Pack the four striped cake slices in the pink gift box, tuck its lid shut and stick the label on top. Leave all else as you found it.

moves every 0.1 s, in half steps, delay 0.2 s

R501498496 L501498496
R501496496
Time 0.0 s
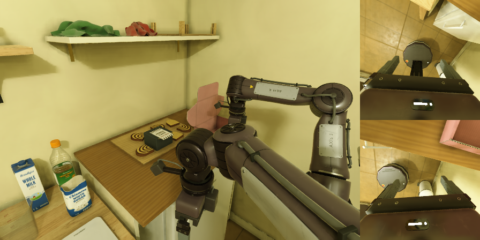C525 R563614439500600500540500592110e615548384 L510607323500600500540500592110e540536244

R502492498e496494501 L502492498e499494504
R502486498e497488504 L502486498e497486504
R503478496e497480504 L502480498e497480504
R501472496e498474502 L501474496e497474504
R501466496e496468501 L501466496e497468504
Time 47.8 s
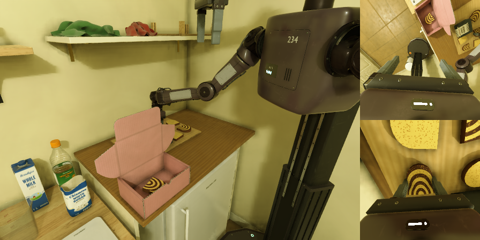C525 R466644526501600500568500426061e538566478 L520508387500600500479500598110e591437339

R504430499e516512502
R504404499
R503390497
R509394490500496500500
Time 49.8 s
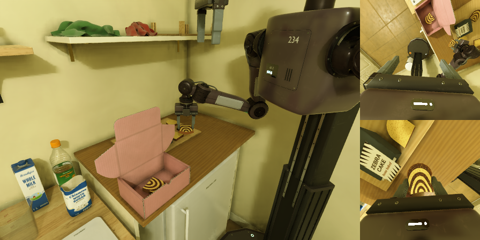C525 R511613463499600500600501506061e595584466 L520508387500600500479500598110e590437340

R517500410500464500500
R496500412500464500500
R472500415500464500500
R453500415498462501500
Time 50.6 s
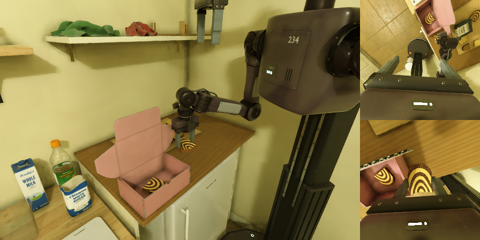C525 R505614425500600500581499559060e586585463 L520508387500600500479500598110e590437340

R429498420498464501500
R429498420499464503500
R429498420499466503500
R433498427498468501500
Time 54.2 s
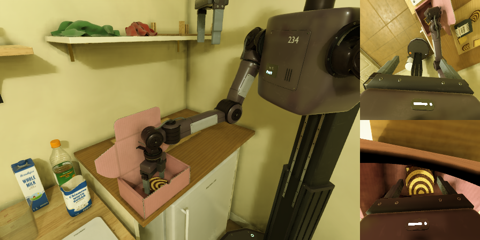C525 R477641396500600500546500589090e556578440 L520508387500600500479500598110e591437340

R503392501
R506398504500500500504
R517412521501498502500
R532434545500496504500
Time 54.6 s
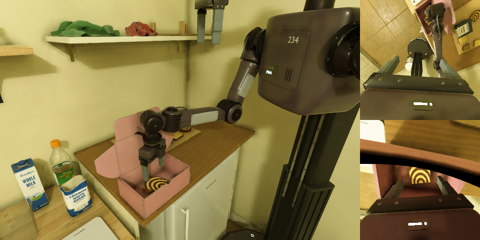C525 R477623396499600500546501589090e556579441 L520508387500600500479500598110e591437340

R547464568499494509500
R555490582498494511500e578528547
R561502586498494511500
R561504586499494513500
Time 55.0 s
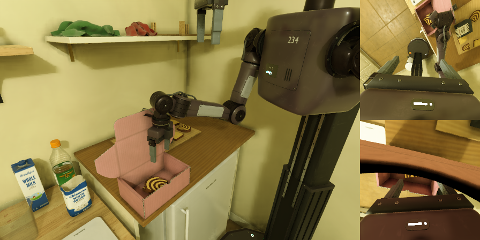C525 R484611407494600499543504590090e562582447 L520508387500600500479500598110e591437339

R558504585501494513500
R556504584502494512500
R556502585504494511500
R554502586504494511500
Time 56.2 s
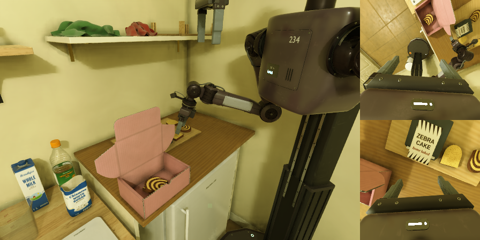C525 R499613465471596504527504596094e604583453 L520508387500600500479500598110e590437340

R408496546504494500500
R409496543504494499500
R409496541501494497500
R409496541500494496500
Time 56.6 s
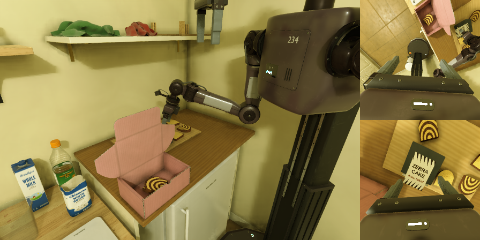C525 R479614477471596505522501598094e583586455 L520508387500600500479500598110e590437340

R407496542500494496500
R407496542500494496500
R409496541500494496500
R413500540500494496500
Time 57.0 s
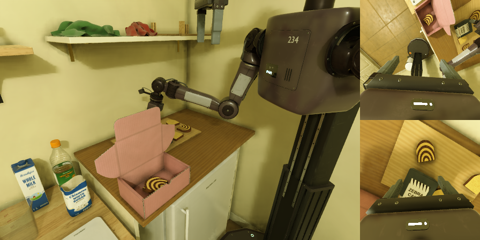C525 R458614487475597504517500599094e560582460 L520508387500600500479500598110e590437340

R421516535500496496500
R436538529499496496500
R465560515
R491570504
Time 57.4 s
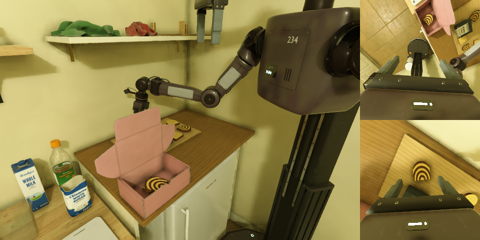C525 R440617496479598503513500599094e540571468 L520508387500600500479500598110e591437339

R501546497
R503512497
hold
hold
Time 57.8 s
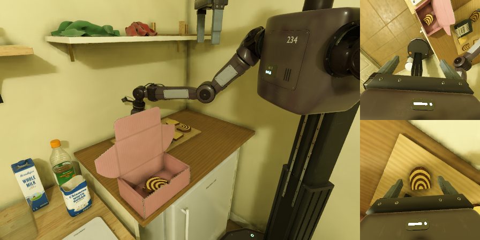C525 R436629497480598502512501599094e535566472 L520508387500600500479500598110e591437339

hold
hold
R503498497
hold
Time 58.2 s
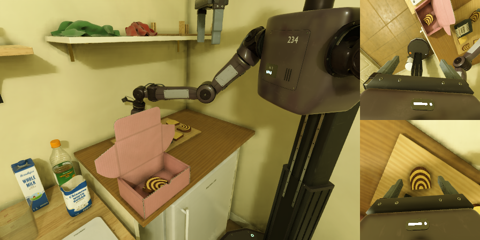C525 R436629497479598502512501599094e535566472 L520508387500600500479500598110e591437339

R505496496
hold
hold
hold
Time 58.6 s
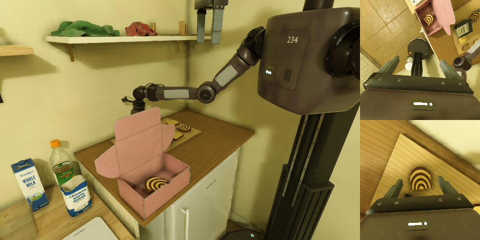C525 R437629497479598502512501599094e535566471 L520508387500600500479500598110e591437339

R506528493502498499500
R507558491502496499500
R509562495500496500500
R504548499
R504530499
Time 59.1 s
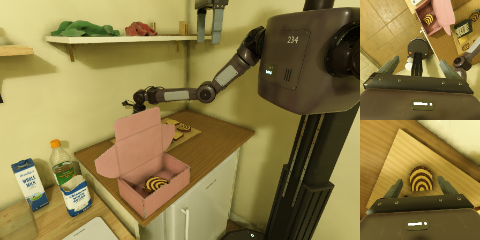C525 R437635496480598502511500599094e535566472 L520508387500600500479500598110e591437339

R504512499501500502500
R506502498
hold
hold
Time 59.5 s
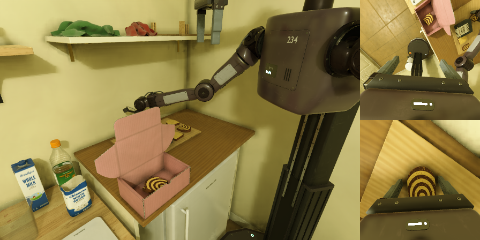C525 R437643496479598502510500600094e533564472 L520508387500600500479500598110e591437339

R504498499500500500466
hold
hold
hold
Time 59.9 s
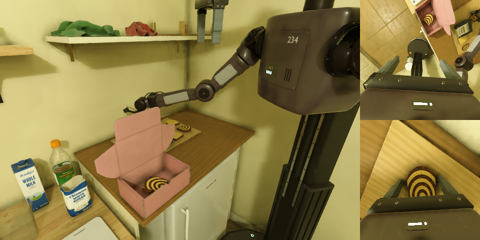C525 R437644496479598502510500600094e533564472 L520507387500600500479500598110e591437339

hold
hold
hold
R503496497500500500497
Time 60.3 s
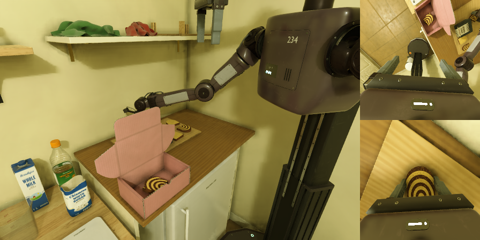C525 R437644496479598502510500600072e533564472 L520508387500600500479500598110e591437339

hold
hold
hold
hold
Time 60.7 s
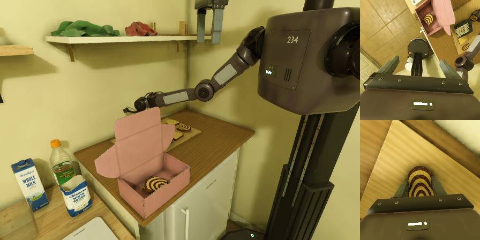C525 R437644496479598502510500600059e533564472 L520508387500600500479500598110e591437339

hold
hold
R506494498
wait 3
Re493492509
Re493488520
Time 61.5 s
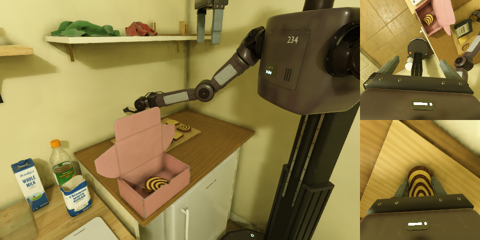C525 R437643496479598502510500600059e534564472 L520508387500600500479500598110e591437339

Re490482525
Re488478524
Re485474523
R504496499e483472522
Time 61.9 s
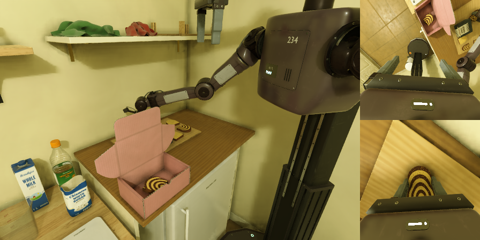C525 R437643496479598502510500600059e533563476 L520507387500600500479500598110e591437339

Re479470519
Re478468515
Re476464511
Re474464506
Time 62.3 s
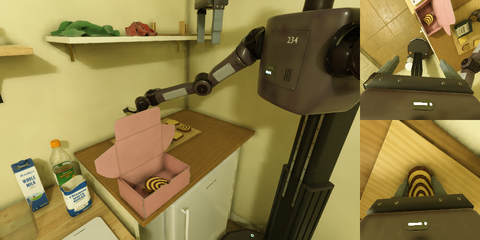C525 R437644496479598502510500600059e531559481 L520508387500600500479500598110e591437339

Re475464501
Re473464496
Re470462490
Re471464485
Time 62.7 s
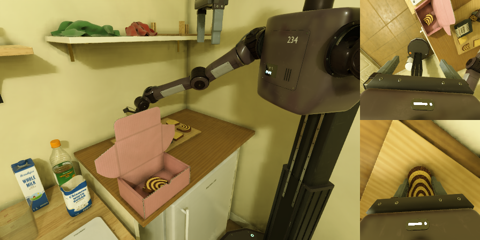C525 R437644496479598502510500600059e527552483 L520508387500600500479500598110e591437339

Re470466477
R506490498e474468476
R506476498e490482495
R507456495e510494531
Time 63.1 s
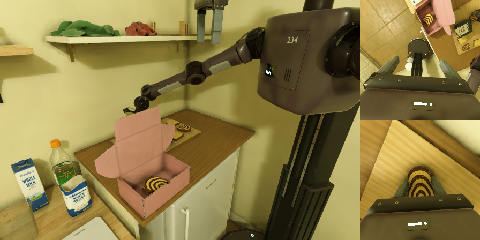C525 R437644496479598502510500600059e521545481 L520508387500600500479500598110e591437339

R509428496e523494560
R514408497
R511398496
R514400492
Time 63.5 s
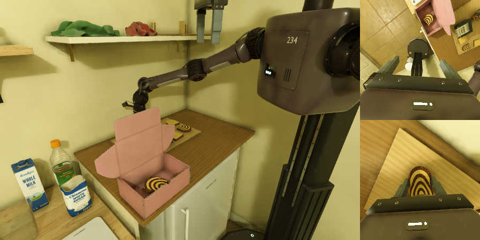C525 R437632496479598502510500600058e523543488 L520508387500600500479500598110e591437339

R536422477500502500500
R563450463500504500500
R582476456500506500500
R592492454500506500500e550502547
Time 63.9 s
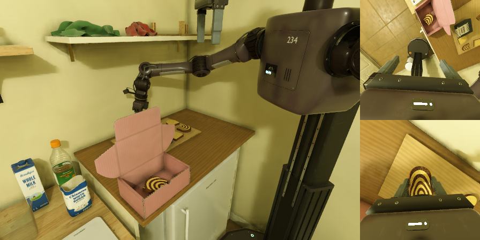C525 R443615493479598503511500599058e529540500 L520508387500600500479500598110e591437339

R593498452498506501500e544484547
R592498450498506501500e538474543
R592498450500506500500e533476535
R591498448499506498500e527482526
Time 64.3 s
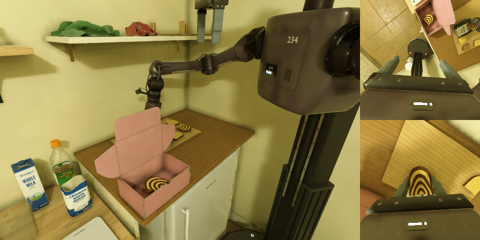C525 R462613483479598504516500599058e541540511 L520508387500600500479500598110e591437339

R591498448497506499500
R590496449498506501500
R590496449500506500500
R587498447500506500500
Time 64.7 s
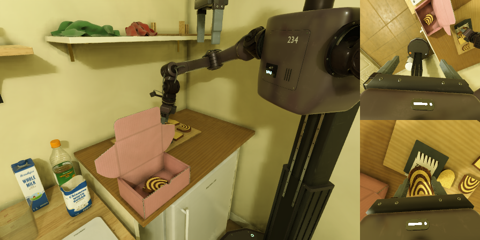C525 R482613472480598504521500598058e549535518 L520508387500600500479500598110e591437339

R586498444500506500500e496496501
R584498440500506500500e483494496
R574496431500508500500e464506479
R557500437499506498500e459512471
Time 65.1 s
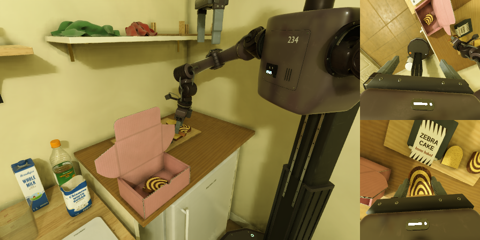C525 R501613460479598506525500597058e551534520 L520507387500600500479500598110e591437339

R527500464
R509500490
R504498499498500501500
hold
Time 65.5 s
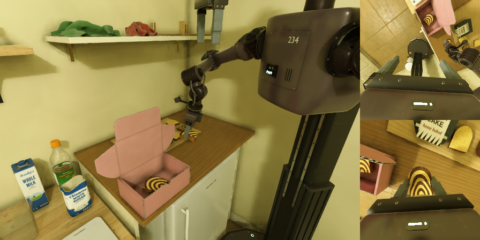C525 R510613450480598506528500596058e544536515 L520508387500600500479500598110e590437340

hold
hold
R501498497
R499500498
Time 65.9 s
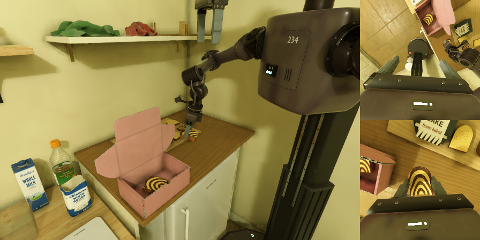C525 R511613451480598505528501596058e545535516 L520508387500600500479500598110e591437340

R499500498
hold
hold
hold
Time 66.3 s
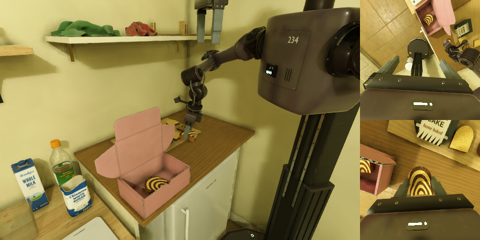C525 R510614450480598505528501596058e545535516 L520508387500600500479500598110e591437339

R500500494
R491504482
R491502482500502500500
hold
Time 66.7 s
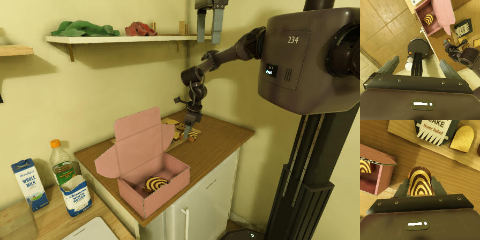C525 R510614450480598505528501596058e544536515 L520508387500600500479500598110e591437339

hold
hold
hold
hold
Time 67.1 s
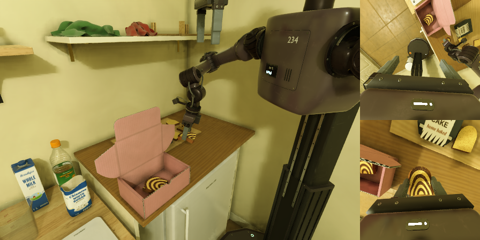C525 R508614448480598505529501596058e543537513 L520508387500600500479500598110e591437339

hold
hold
R502500499
hold
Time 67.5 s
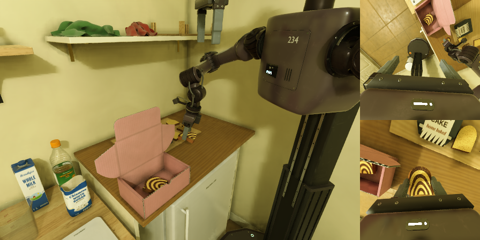C525 R509614448480598505529501596058e543537513 L520508387500600500479500598110e591437339

hold
hold
R518496485500484500500e493492498
R532496466500470500500e485490493
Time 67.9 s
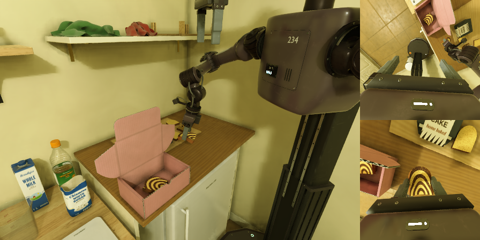C525 R508615448480598505529501596058e543537514 L520508387500600500479500598110e591437339

R525498448500468500500e468498474
R508498431500472500500e449502455
R484496418500478500500e432496434
R464496413502484499500e423486422
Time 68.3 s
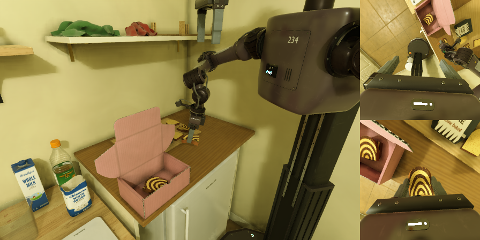C525 R513614440479598501510501600058e539536511 L520507387500600500479500598110e591437339

R454496413500490500500e427474416
R448494415500492500500e434464418
R443494423e443454417
R436494428e454462419
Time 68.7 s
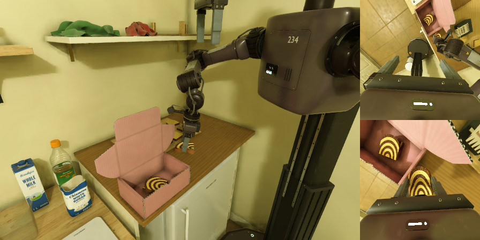C525 R504614421480598499499500600058e523533495 L520508387500600500479500598110e590437340

R429494433499502503500e468480427
R427494438499504503500
R425494439500506500500
R431496443500506500500
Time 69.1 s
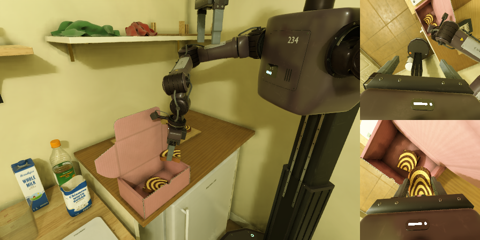C525 R489613406479598499498500600058e513526478 L520508387500600500479500598110e591437340

R459496464
R489496487
hold
R505498502
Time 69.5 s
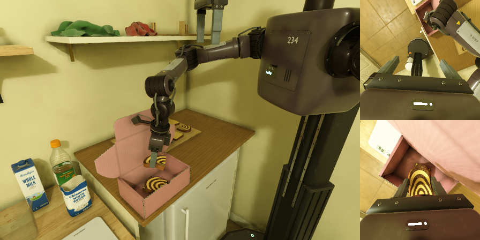C525 R476613396480598500501500600058e510526464 L520508386500600500479500598110e591437340

hold
hold
R501500502
hold
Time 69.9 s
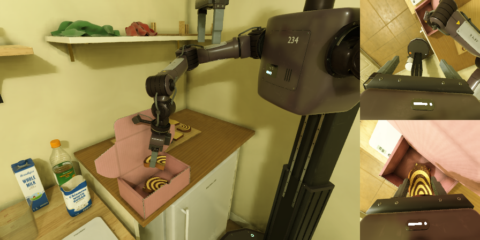C525 R476613397479598500501500600058e510526464 L520507387500600500479500598110e591437339

hold
hold
hold
R510530494500494500500
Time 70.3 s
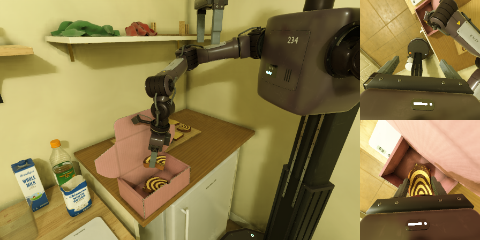C525 R476613397479598500501500600058e510526465 L520508387500600500479500598110e591437340

R515564490500490500500
R514580491500492500500e507534480
R507576495e507530480
R504556500
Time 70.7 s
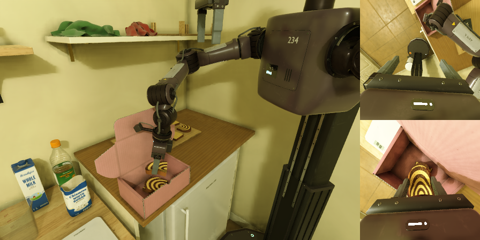C525 R478622395480598499497500600058e511530464 L520507387500600500479500598110e591437340

R503534501
R502522499
R503520501
R504516499
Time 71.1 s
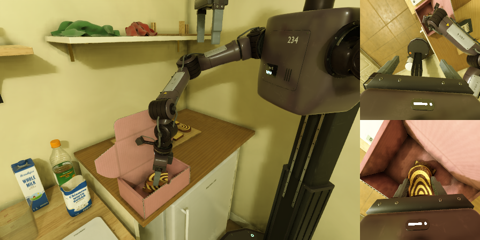C525 R478633395479598499496500600058e512535461 L520508387500600500479500598110e591437339

R504510499500500500532
R502504499
hold
hold
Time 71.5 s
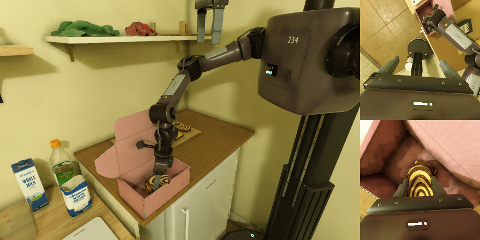C525 R478637395479598499496500600059e513537460 L520508387500600500479500598110e591437339

hold
hold
hold
hold
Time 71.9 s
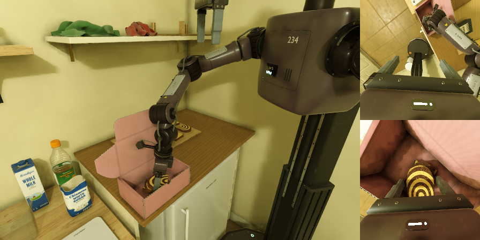C525 R478637395479598499496500600091e513537460 L520508387500600500479500598110e591437339

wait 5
R504496500
hold
R502498499
hold
R502492499
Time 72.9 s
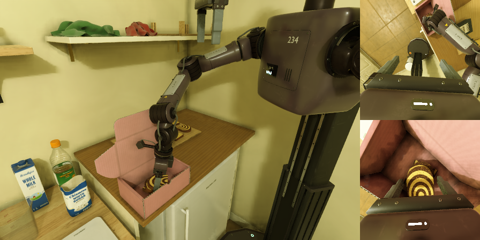C525 R478637395479598499496500600090e513537460 L520508387500600500479500598110e591437339

R502452499
R503410501e487458516
R508392505e486448520
R518400513501498497504e491454527
R541432536502494495500e499472543
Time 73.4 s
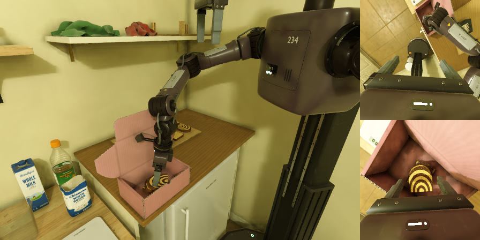C525 R478627395479598499496501600090e512532463 L520508387500600500479500598110e591437339

R568468560501490491500e509484569
R580490574501488491500e517492579
R580500581501490491500e520482576
R577504584503494490500e524482574
